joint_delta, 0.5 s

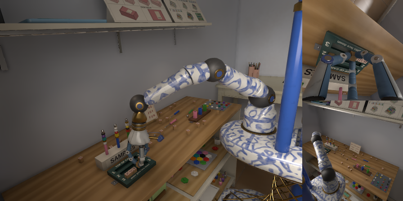R joints -65 54 -15 61 18 60 -41, 386 543 59, 1 14 -99, 1 99 14, 15, tips 0 -14 145, 14 7 146, -15 8 146. Torso joints 475. Base. Camera -112 971 546, 64 -70 -32, -75 -65 -9

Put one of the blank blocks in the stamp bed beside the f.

R513501508515507474481486t500503499i488498495m512498495 B500500500
